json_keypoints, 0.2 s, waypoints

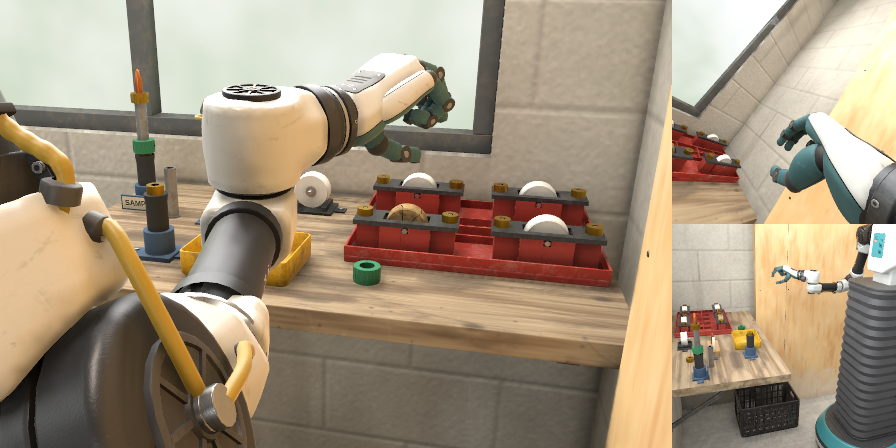R 451 -415 274, 67 -47 -58, 47 -33 82, 32, tips 15 23 124, 24 70 125, 6 70 125, -10 40 66, -22 39 60. Base. Camera -204 -461 406, 92 19 -34, 20 -98 1
{"arm": {"points": [371.2, -358.8, 342.8, 439.3, -406.6, 252.5, 463.7, -423.6, 294.7], "thumb": [15.1, 23.4, 124.0], "index": [23.5, 69.9, 125.0], "middle": [6.1, 70.1, 125.1], "ring": [-10.0, 40.1, 66.4], "little": [-21.5, 39.1, 60.2]}, "base": [0.0, 0.0, 0.000]}

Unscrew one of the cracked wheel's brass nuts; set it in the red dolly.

{"arm": {"points": [369.6, -359.3, 343.5, 437.8, -406.9, 253.1, 462.3, -424.1, 295.6], "thumb": [15.2, 23.2, 124.0], "index": [23.5, 70.3, 125.0], "middle": [6.9, 70.3, 124.9], "ring": [-10.1, 40.2, 66.7], "little": [-21.3, 39.0, 60.4]}, "base": [11.4, 3.0, 0.011]}
